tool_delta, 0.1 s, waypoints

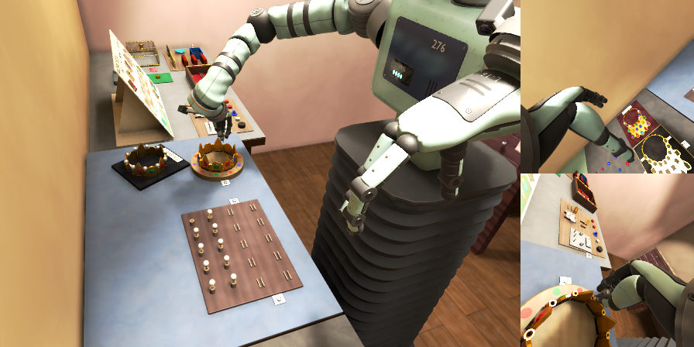R -80 576 935, 4 100 4, 40 -5 91, 2, tips 13 32 104, 20 46 106, 5 47 105. L 128 189 218, 0 100 0, 94 0 35, 81, tips 13 10 103, 18 -89 104, 3 -90 105. Base. Camera 651, 3 61 79, 100 -6 0

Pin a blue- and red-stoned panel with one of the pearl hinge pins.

R500498502497492500498t500501500i500499500m500499500 L500500500500500500500 B500500500
